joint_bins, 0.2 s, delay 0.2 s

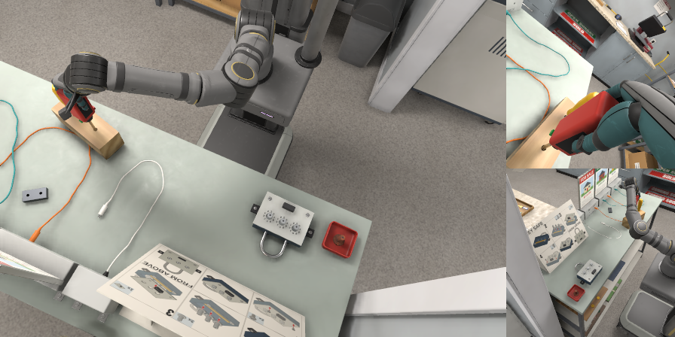R joints -18 74 -108 72 54 82 44, 476 -292 215, 4 -3 -100, -25 -97 2, 36, tips 7 16 107, 18 64 107, 3 65 108. Torso joints 528. Base. Camera 779 216 990, -39 -7 -92, -39 92 9

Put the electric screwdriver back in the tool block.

126 131 131 133 129 124 129 68 128 128 128 128 128 128 128 128 128 128 128 128 128
